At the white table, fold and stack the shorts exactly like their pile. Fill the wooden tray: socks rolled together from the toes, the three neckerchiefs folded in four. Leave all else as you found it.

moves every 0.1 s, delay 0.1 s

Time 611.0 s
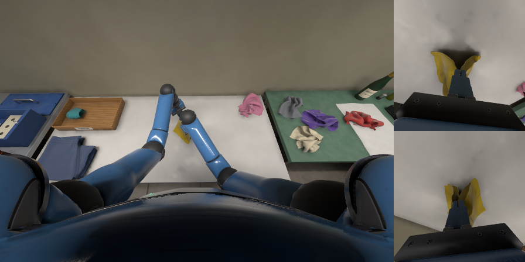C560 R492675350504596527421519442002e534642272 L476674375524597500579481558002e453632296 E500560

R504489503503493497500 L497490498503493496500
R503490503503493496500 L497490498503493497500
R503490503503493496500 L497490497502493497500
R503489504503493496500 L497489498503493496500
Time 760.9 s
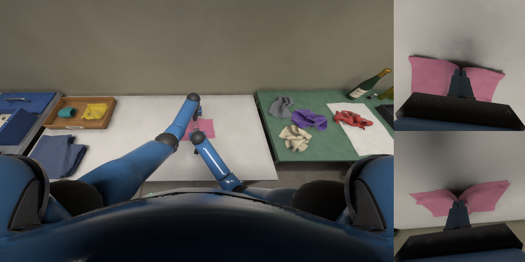C560 R500693352497584554401504489002e547649254 L497693384502599511599497510003e469623304 E500560

R501494500501495497500 L497494500501495497500
R502490500500494496500 L495491499501494496500
R502488500500494496500 L495488499500494496500
R502486501501494496500 L494486499500494496500
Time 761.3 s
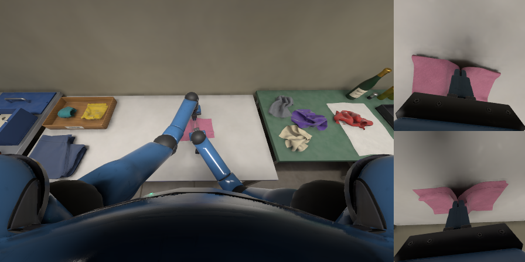C560 R501689352497584555402508482002e547649254 L496690384506599512598492518003e466625302 E500560

R502486501501494496500 L494485499501493496500
R502486501501493495500 L494486498501492496500
R502486501502491495500 L494486499502491495500
R502485501503490495500 L492486499502491495500
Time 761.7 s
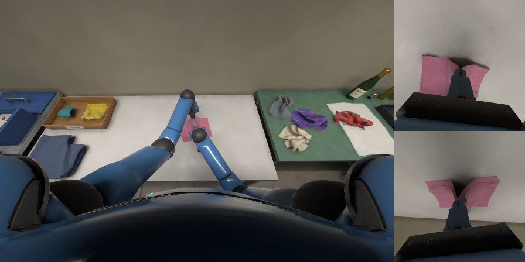C560 R502683353497583556405515472002e547649254 L493684384511598515595485528003e463629298 E500560

R502484501503490495500 L492485498502491495500
R502484502503491494500 L492484497503491495500
R502484503502491494500 L491484498503490494500
R501484503502491494500 L491485497502490494500
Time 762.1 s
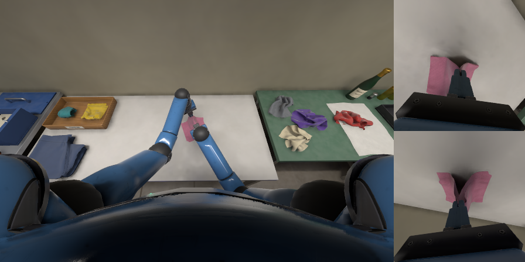C560 R503677354495581559412524459002e547649254 L489677383516596521588477540003e459633294 E500560

R501485502503491495500 L491485498502491495500
R500486502503490495500 L491486497502491495500
R500486503502490495500 L492486497502490495500
R500487503503490496500 L492488497503490496500
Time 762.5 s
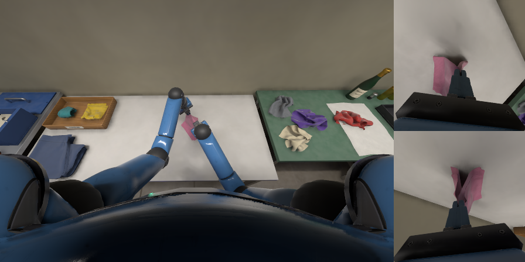C560 R503670355493579561421533448002e547648255 L485671382521594526579468552003e457636290 E500560

R500488503503490498500 L492488498503490498500
R500488503503490498500 L491488497503490499500
R500487504503490498500 L490487497503490499500
R499488505503490499500 L490487496503490498500
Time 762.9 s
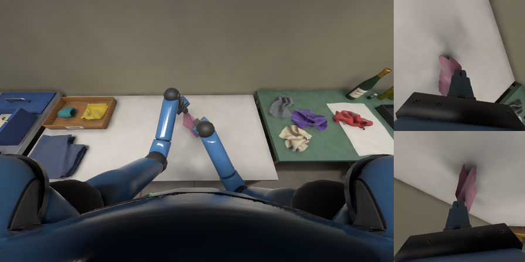C560 R503665356486577562432538438002e548648255 L482665381519592534569463562003e455638286 E500560

R499487505503490499500 L489488495502489498500
R498487505503490499500 L489488495502489499500
R498487506503490498500 L489488495503490499500
R498488507503490498500 L490488494503490499500
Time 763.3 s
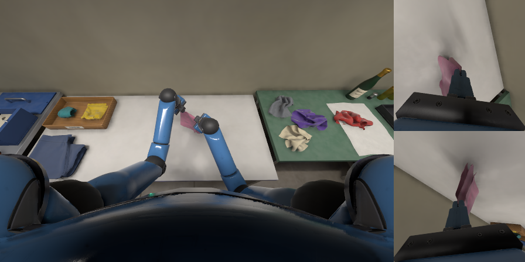C560 R502659359478574563442542430002e548648257 L477660379515590540558459570003e454640283 E500560

R498488507502489499500 L490488494503490499500
R498488507502489499500 L490488493503490499500
R498488507503490498500 L490489493502490498500
R497489507503490498500 L490489494502490498500
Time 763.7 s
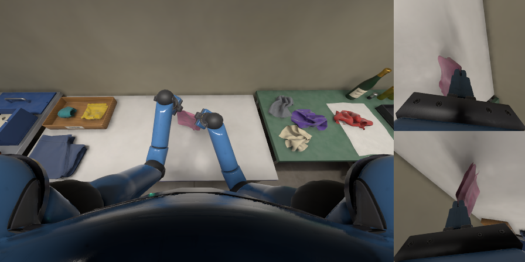C560 R501654362470573562455546423002e547647261 L472655376511588547545454576003e453642279 E500560

R496489508503490499500 L491490494503489499500
R496490508503490499500 L492490494503489499500
R496490507503490499500 L493490494503490499500
R497492506503490498500 L493491494503490499500
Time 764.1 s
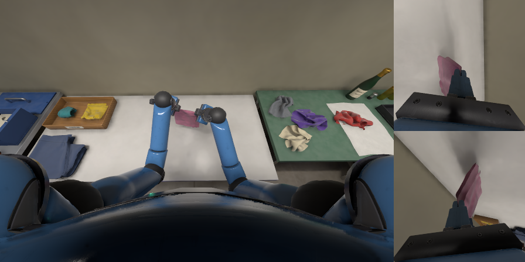C560 R500649365462571560469551420002e546646265 L469650373505586552531450581003e453643277 E500560

R497493506503490498500 L494493494502490498500
R496493505503489499500 L495493495502490498500
R497493504502489499500 L496494497503490499500
R498495504502490498500 L496495497503489499500
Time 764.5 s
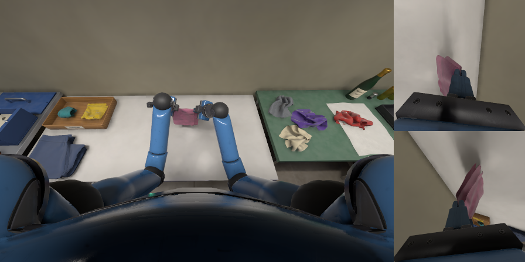C560 R498646368454569556483555418002e546645270 L466647371499584555518446582003e453644274 E500560

R498496503503490498500 L497496497503489499500
R498497502503490499500 L498497498503490499500
R499497501503491499500 L499498499503491499500
R500499500502494499500 L500499499501494499500
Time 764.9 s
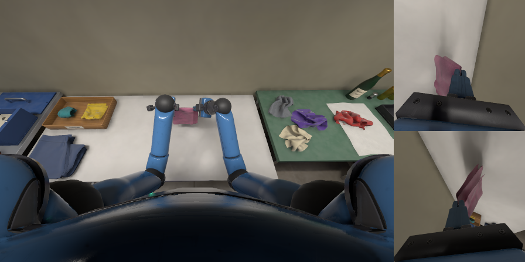C560 R497645369447568551496558419002e546644272 L465645370491581558504442581003e454644273 E500560

R500500500
hold
hold
hold
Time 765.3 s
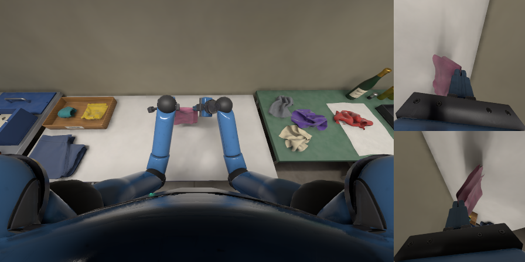C560 R497645369446568550500559419002e547644273 L465645370490581558501442581003e454644273 E500560

hold
hold
hold
hold
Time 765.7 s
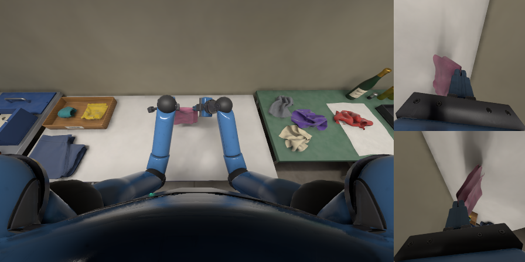C560 R497645369446568550500559419002e547644273 L465645370490581558501442581003e454644273 E500560

hold
hold
hold
hold
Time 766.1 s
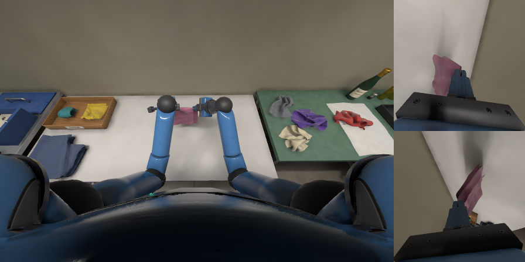C560 R497645369446568550500559419002e547644273 L465645370490581558501442581003e454644273 E500560

hold
hold
B500501500
B500504500
B500508500
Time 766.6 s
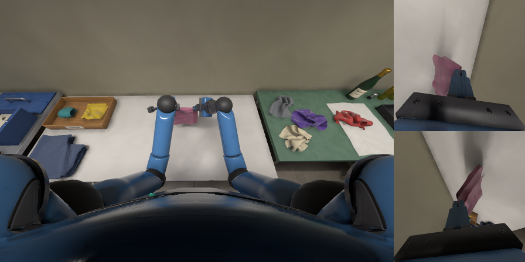C560 R497645369446568550500559419002e546644273 L465645370490581558501442581003e454644273 E500560

B500513500
B500519500
B500524500
B500528500
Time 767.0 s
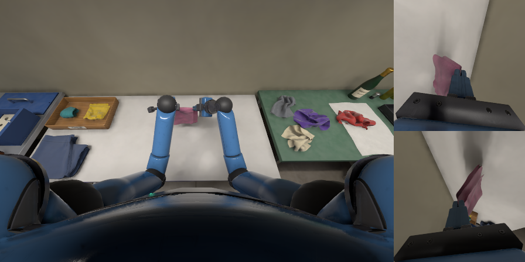C560 R497645369446568550499559419002e544644273 L465645370489581558501442581003e452644273 E500560

B500533499
B500537499
B500541500
B500544500
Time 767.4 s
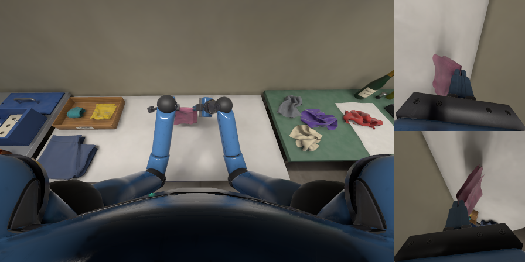C560 R497645369446568550500559419002e544644273 L465645370490581558501442581003e452644273 E500560

B500548499
B500551499
B500554500
B500557500
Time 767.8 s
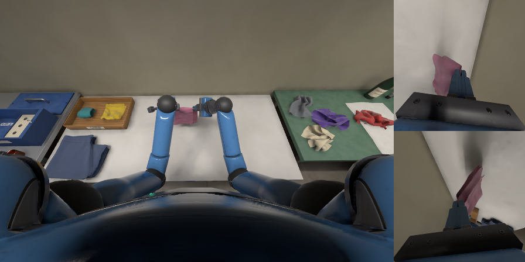C560 R497645369446568550500559419002e543644273 L465645370490581558501442581003e451644273 E500560

B500560499
B500561499
B500562499
B500564499
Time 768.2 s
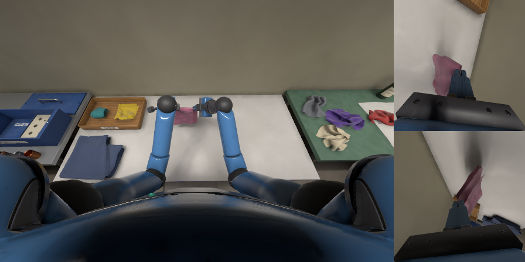C560 R497645369446568550500559419002e543644273 L465645370490581558501442581003e451644273 E500560

B500565499
B500564500
B500565500
B500565499
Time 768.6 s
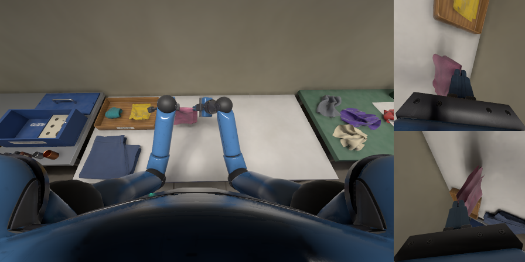C560 R497645369446568550500559419002e543644273 L465645370490581558501442581003e451644273 E500560

B500564499
B500562500
B500561500
B500559499
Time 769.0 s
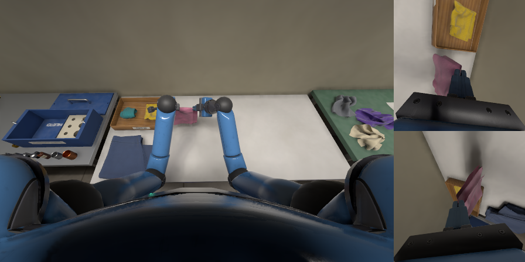C560 R497645369446568550500559419002e543644273 L465645370490581558501442581003e451644273 E500560

B500557499
B499554499
B499551499
B500547500
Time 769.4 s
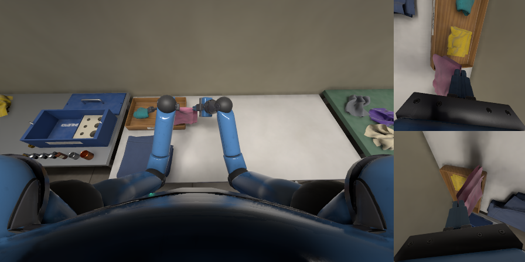C560 R497645369446568550500559419002e544644273 L465645370490581558501442581003e452644273 E500560

B500544500
B500540500
B500536499
B500532499
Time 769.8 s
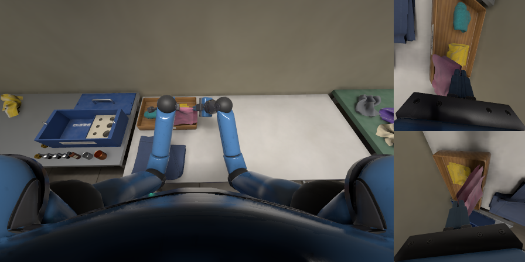C560 R497645369446568550500559419002e545644273 L465645370490581558501442581003e453644273 E500560

B500528500
B500523500
B500518500
B500513500
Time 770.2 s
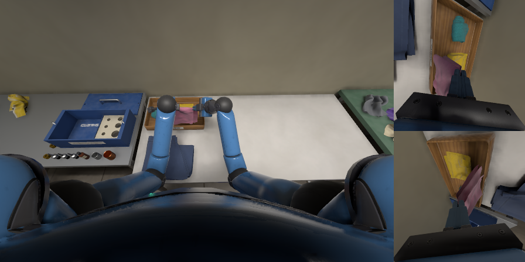C560 R497645369446568550500559419002e546644273 L465645370490581558501442581003e454644273 E500560

B500508500
hold
hold
hold
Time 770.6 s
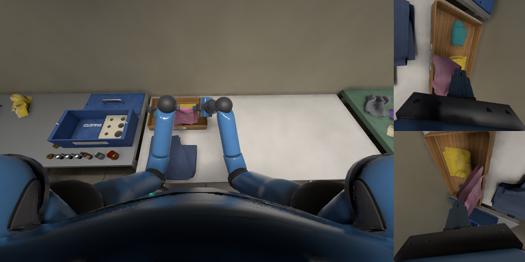C560 R497645369446568550500559419002e547644273 L465645370490581558501442581003e455644273 E500560

hold
hold
hold
hold
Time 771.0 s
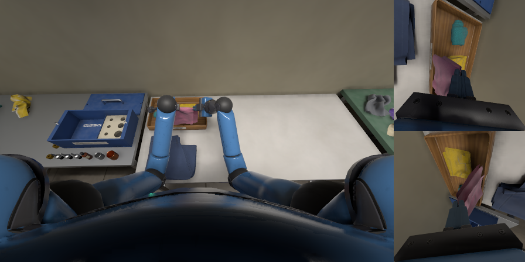C560 R497645369446568550500559419002e547644273 L465645370490581558501442581003e454644273 E500560

hold
hold
hold
hold
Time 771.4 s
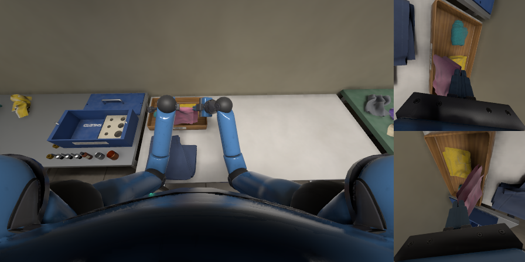C560 R497645369446568550500559419002e546644273 L465645370490581558501442581003e454644273 E500560

hold
hold
hold
R500500502502501499500 L500500502502500500500
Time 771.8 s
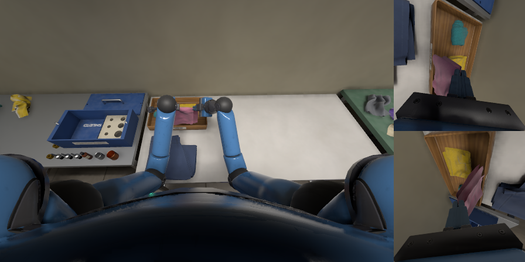C560 R497645369446568550500559419002e547644273 L465645370490581558501442581003e455644273 E500560

R500500505503502498500 L500500505503500499500
R500500510503502498500 L500500509504501499500
R500499514504502498500 L500499514504501499500
R500500518504502498500 L501499519504500499500
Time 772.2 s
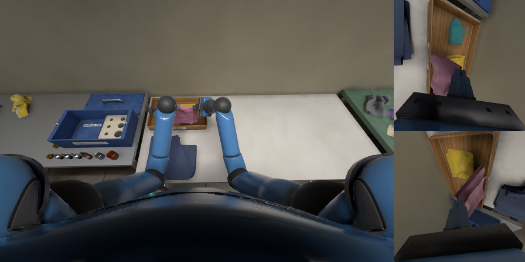C560 R497645372449567553499562421002e546644273 L465645372491579561501439579003e454644273 E500560

R501500523504502498500 L501500523504500499500
R501500527504502498500 L500500526504501500500
R501500528504502498500 L500500528504501500500
R501499531504502498500 L500500531504500499500
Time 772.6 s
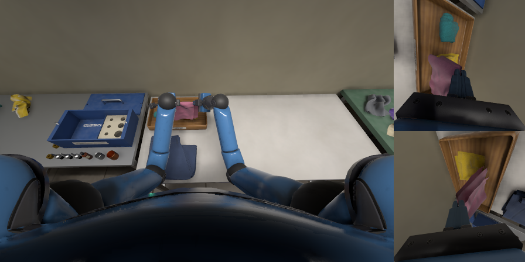C560 R497645383453565559499567426002e544641280 L465646384492575566501434575003e455642279 E500560

R501500533504502498500 L501500533504500499500
R501500534503502498500 L501500534504501499500
R501500535503502498500 L501500535504501499500
R501500536504502498500 L501500536504501499500
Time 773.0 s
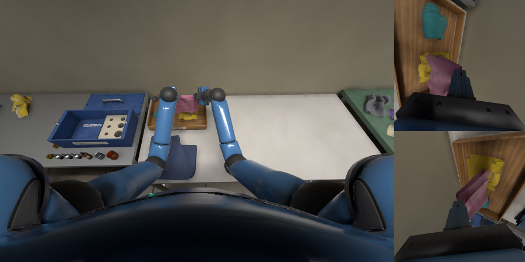C560 R498645398456564564499570429002e542636290 L465646398494571570501430572003e455637288 E500560

R501501536504502498500 L501500536504500499500
R501500536504502498500 L500500536504500499500
R501500535504502498500 L500500535504501499500
R501501533504502498500 L501500533505501499500
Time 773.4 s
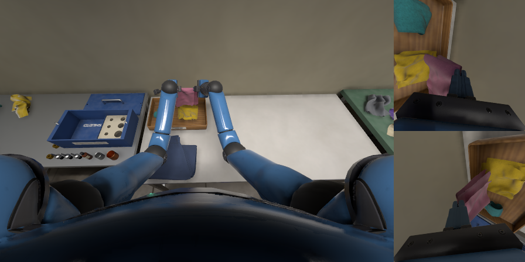C560 R498646414460561568499574433002e540628300 L466646415495568574500426568003e456631298 E500560

R501501532504502498500 L501500531505501500500
R501500529504503498500 L500500529504500500500
R500500527504503498500 L500501527504500499500
R500501523504502498500 L501501524504501499500
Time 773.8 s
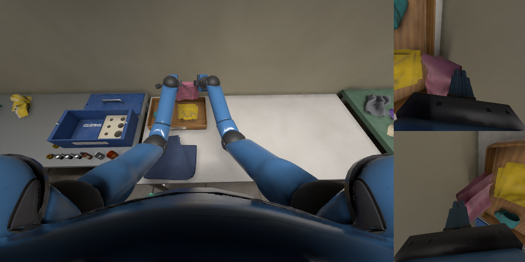C560 R498646428464558573499578437002e538619309 L466647428496563578500422563003e456624306 E500560

R500501520504502497500 L501501520504501499500
R500501516504502497500 L500500516504501499500
R500501512503502498500 L500501511504500499500
R500503508503501499500 L500503508503500500500
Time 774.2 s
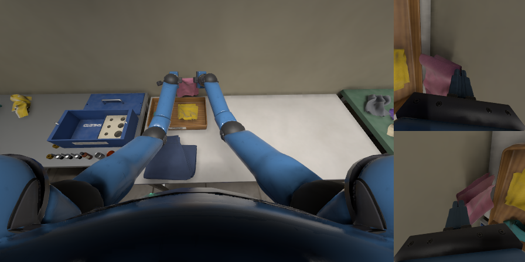C560 R498647436468555577501581442002e536612314 L466647437498558581500419558003e456619310 E500560

R500505506503500500500 L501505506503500500500
R500510505503500500500 L500508506503500500500
R501512505503500500500 L500512505503500500500
R500513505503500500500 L500513504503500500500
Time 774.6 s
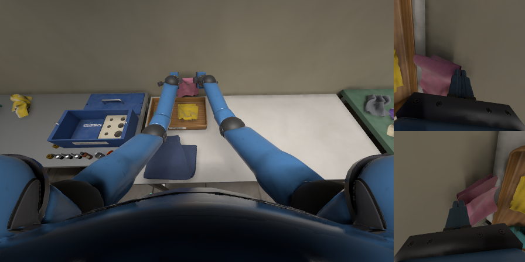C560 R498651439469552579501584445002e536610316 L466651440498555584500416555003e456618312 E500560

R500513504503500500500 L500514504503500500500
R500512502503500500500 L500512503503500500500
R500509501503500500500 L500509501503500500500
R500507498501500500500 L500507498501500500500
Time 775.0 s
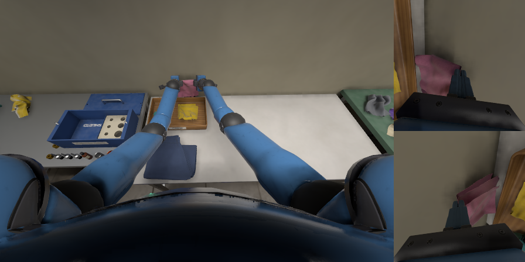C560 R498656441469549581501586449002e536606318 L466657441498551586500414551003e456617312 E500560

R500506495499500500500 L500506495499500500500
R500504492498500500500 L500504492498500500500
R500504489498500500500 L500503489498500500500
R500503487498500500500 L500504486498500500500
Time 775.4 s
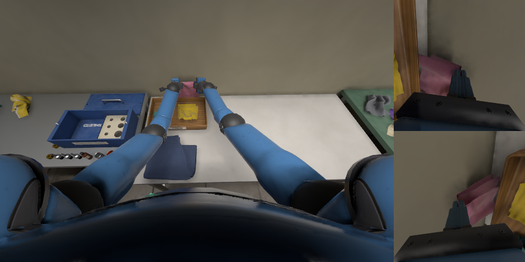C560 R498659438469550581501585448002e536611315 L466659439498552585500415552003e456620310 E500560

R500503485498500500500 L500504485498500500500
R500504485498500500500 L500504485498500500500
R500505486498500500500 L500504486498500500500
R500505487497500500500 L500505487497500500500
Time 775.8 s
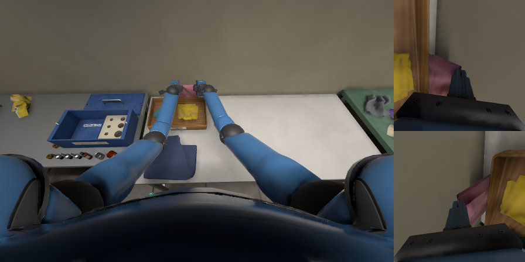C560 R498661432469553579501583445002e537619309 L466661433498555584500416555003e456626304 E500560

R500506488497500500500 L500506488496500500500
R500506488497500500500 L501507488496500500500
R501507488496500500500 L501506488497500500500
R501507488496500500500 L500507487497500500500
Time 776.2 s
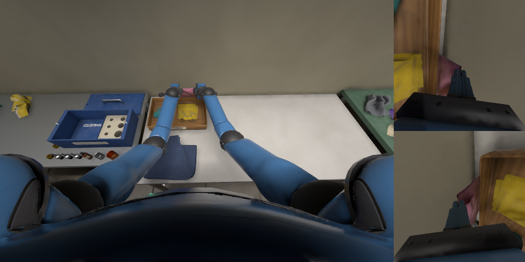C560 R498663427469556576501581441002e538623305 L466664427498559580500420559003e455629301 E500560

R500508487497500500500 L500508487497500500500
R499508487497500500500 L500508488497500500500
R500509488496500500500 L500509488496500500500
R500508489496500500500 L500508489496500500500
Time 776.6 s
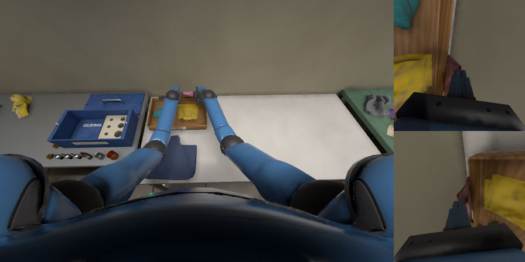C560 R498667421469560573500577437002e538626301 L466667422498563577500423563003e455631297 E500560

R500509488496500500500 L500509488496500500500
R500510488496500500500 L500510488496500500500
R500510489496500500500 L500510489496500500500
R500510489496500500500 L500511489496500500500
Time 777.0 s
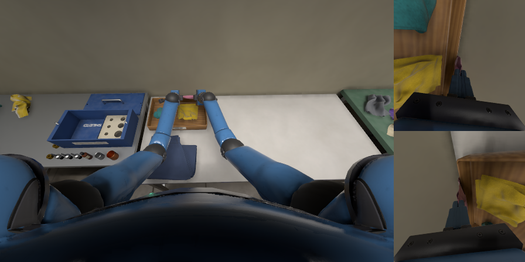C560 R498671416469565570500573432002e539629299 L466672417498568573500427568003e455633295 E500560

R500511488496500500500 L500512488496500500500
R499511488496500500500 L500511488496500500500
R500511488496500500500 L500510489496499500500
R500511488496500500500 L500511488496499500500
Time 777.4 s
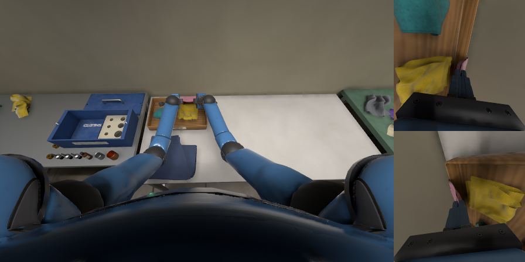C560 R498676411469569566500569428002e539631296 L466677412498572569500431572003e455635292 E500560

R500511488495500500500 L500512487495500500500
R500512487495500500500 L500512487495500500500
R500512487495500500500 L500511487496500499500
R500512487495500500500 L500512487495500499500
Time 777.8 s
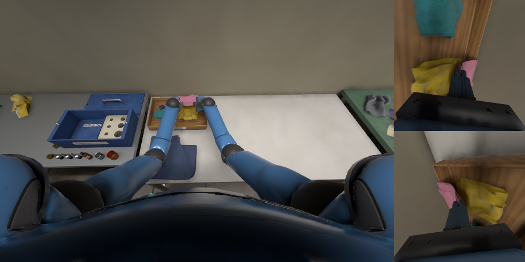C560 R498681406469573561500564423002e539633294 L466682407498577564500436577003e454636290 E500560

R500511488496500500500 L500512487495500500500
R501510488496500500500 L500510488495500500500
R501509489495500500500 L500509489496500500500
R500508490496500500500 L500508490496500500500
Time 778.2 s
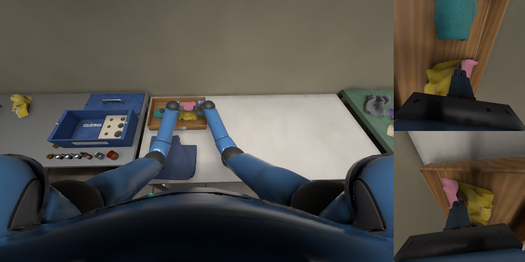C560 R498686401469577556500559419002e540634292 L466687401498581559499441581003e454638288 E500560

R500508490497500500500 L500508489496500500500
R500507490497500500500 L500508490497500500500
R500507490497500500500 L500508490497500500500
R500508490497500500500 L500507490497500500500
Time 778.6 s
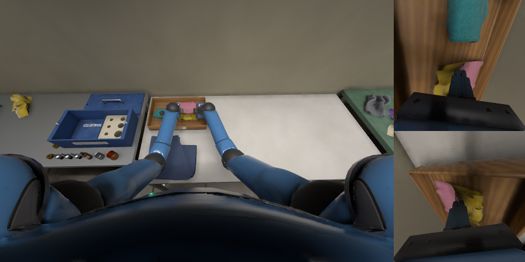C560 R498689396469580552500554416002e540635290 L466691397498584554499446584003e454639286 E500560

R500507490497499500500 L500506490497500500500
R500506491497499500500 L500506491497500500500
R500505492496500500500 L500506492497500500500
R500505493496500500500 L500505493497500500500
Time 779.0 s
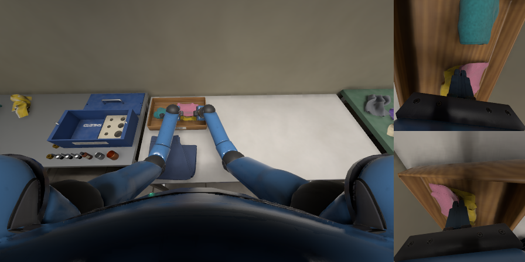C560 R498693392468582548501551414002e540636288 L466694393498586550499450586003e454639284 E500560

R500504495497500500500 L500504494497500500500
R500502496497500499500 L500502496497500500500
R500501497497500499500 L500501497497500500500
L500500499498500500500
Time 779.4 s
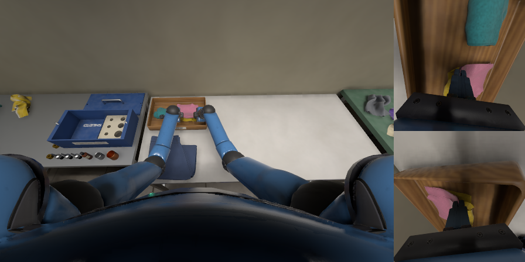C560 R498694390469584544501546411002e540636289 L466695391498588547499453588003e454639285 E500560

hold
hold
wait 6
R500501498 L500501498
R500502496 L500502496
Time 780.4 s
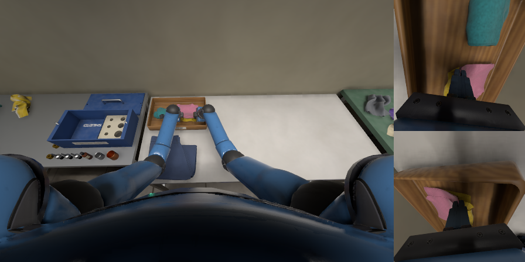C560 R498694390469585543501545411002e540636289 L466695390498589546499454589003e454639285 E500560

R500502496 L500502496
R500501496500500501510 L500501496500500500510
R500501497500500501507 L500501497500500500506
L500500499
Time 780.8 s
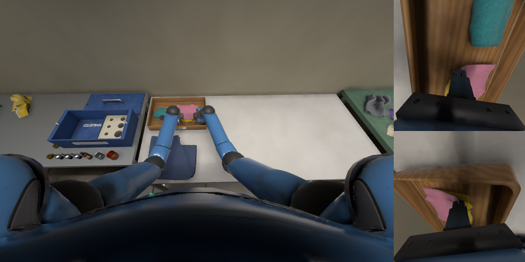C560 R498695388468585543501545411002e541637287 L466696389498589546499454589003e454640283 E500560

hold
hold
R500499500
R500499500500500499507 L500500500500500500508
